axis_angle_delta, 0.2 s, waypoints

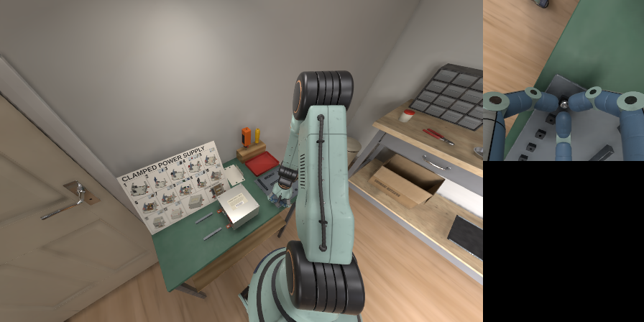R 270 -234 15, 0 0 -100, 100 0 0, 14, tips 0 -15 132, 13 7 132, -13 8 133. Base. Camera 34 165 769, 56 -39 -73, -57 -82 0

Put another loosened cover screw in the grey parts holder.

position: 0.1 1.2 2.3; rotation: -0.10 -0.02 0.99 0.4; gripper: 1.4; thumb: 0.0 0.0 0.0; index: 0.0 0.0 0.0; middle: 0.0 0.0 0.0
base: 0.0 0.0 0.0
